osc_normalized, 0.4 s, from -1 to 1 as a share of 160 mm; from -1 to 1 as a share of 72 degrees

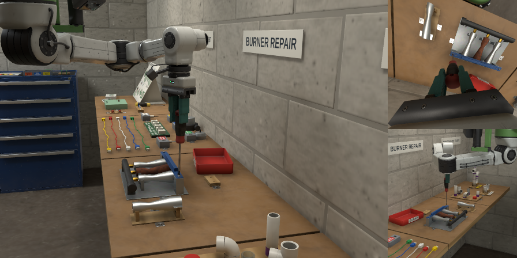R 721 -18 241, 0 0 -100, -48 88 0, 31. Base. Camera 476 -1125 481, 25 94 -23, 97 -25 1

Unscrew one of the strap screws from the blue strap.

[0.014, 0.004, 0.001, -0.001, 0.003, 0.681, 1.00, 0.000, 0.000, 0.000]
